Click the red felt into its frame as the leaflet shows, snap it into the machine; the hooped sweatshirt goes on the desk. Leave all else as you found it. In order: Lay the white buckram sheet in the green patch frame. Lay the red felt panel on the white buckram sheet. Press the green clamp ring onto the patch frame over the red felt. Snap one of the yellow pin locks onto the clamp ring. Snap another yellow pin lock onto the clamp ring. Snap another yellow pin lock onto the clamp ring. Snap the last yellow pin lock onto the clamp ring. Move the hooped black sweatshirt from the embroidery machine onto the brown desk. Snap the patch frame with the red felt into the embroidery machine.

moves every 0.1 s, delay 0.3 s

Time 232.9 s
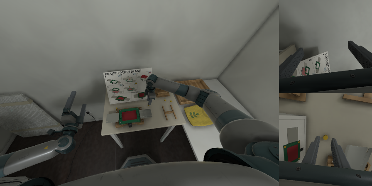C551 R522681371500600500513500401033e594607326 L402625342486500599500400500128e342597236 E492551

R499515499500500501500
R498522499
R499524499
R500522499500500500500
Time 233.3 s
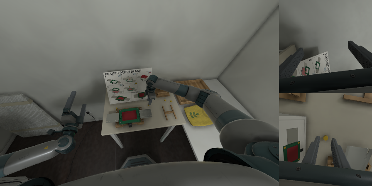C551 R522684371500600500513500401033e594608326 L402625342486500599500400500128e342597236 E492551

R501517499
R500510499
R500504499
hold
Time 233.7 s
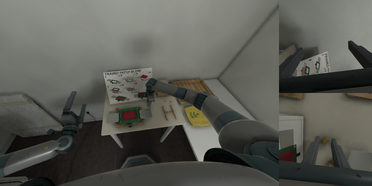C551 R521691371500600500513500401033e592611324 L402625342486500599500400500128e342597236 E492551

hold
hold
R501499499500500500467
hold
hold
